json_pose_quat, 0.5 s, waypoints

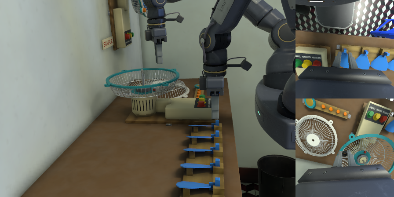R 524 -88 187, 0 0 -100, -36 93 0, 16. L 317 146 66, 0 0 -100, 0 100 0, 22. Base. Camera 311 1009 407, 23 -92 -31, -97 -21 -8
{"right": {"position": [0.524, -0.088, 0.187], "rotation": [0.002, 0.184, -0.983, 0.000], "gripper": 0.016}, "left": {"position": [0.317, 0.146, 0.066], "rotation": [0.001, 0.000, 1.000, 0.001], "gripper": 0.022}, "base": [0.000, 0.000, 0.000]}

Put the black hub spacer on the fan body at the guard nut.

{"right": {"position": [0.568, 0.019, 0.207], "rotation": [0.000, 0.184, -0.983, -0.001], "gripper": 0.011}, "left": {"position": [0.317, 0.147, 0.066]}}
